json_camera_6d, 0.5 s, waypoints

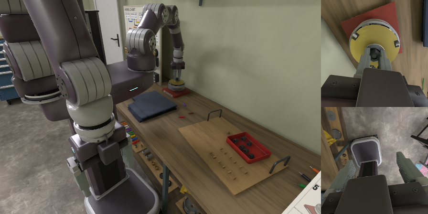R -119 151 367, -1 86 51, -72 35 -60, 94. L 124 -219 1215, -1 86 51, -100 4 -8, 21. Base. Camera 555, 1 -86 -51
{"right": {"position": [-0.119, 0.151, 0.367], "rotation": [0.699, 0.372, -0.611, -0.715, 0.354, -0.602], "gripper": 0.094}, "left": {"position": [0.124, -0.219, 1.215], "rotation": [0.089, 0.513, -0.854, -0.996, 0.040, -0.079], "gripper": 0.021}, "base": [0.000, 0.000, 0.000]}

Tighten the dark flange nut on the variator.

{"right": {"position": [-0.119, 0.151, 0.367], "rotation": [0.699, 0.372, -0.611, -0.715, 0.355, -0.602], "gripper": 0.094}, "left": {"position": [0.123, -0.218, 1.215], "rotation": [0.068, 0.513, -0.856, -0.998, 0.029, -0.062], "gripper": 0.094}, "base": [0.000, 0.000, 0.000]}
